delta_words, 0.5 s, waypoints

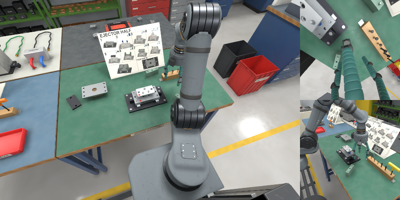R 150 625 599, 0 100 1, -31 -1 95, 92. Base. Camera 748, 0 82 57, 100 0 0

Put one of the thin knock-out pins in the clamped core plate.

R left 4 up 5 away 18 cw 10 close 21 B500500500
